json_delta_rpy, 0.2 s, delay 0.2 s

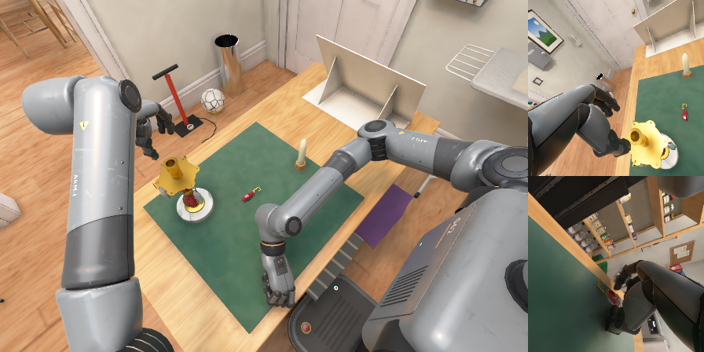R 302 178 18, -2 51 -86, -94 29 19, 16, tips 17 24 107, 26 69 109, 6 44 75, -13 40 66. L 673 153 340, 1 0 -100, -58 81 -1, 57, tips 17 -10 123, 27 -83 125, 6 -83 124, -13 -40 67. Camera 240 243 762, 39 -37 -84, -72 -70 -3

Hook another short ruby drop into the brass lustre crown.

{"right": {"grip": 0.12, "thumb": {"thumb_x": 0.4, "thumb_y": 3.0, "thumb_z": 0.7}, "index": {"index_x": -0.2, "index_y": -5.0, "index_z": 0.0}}}
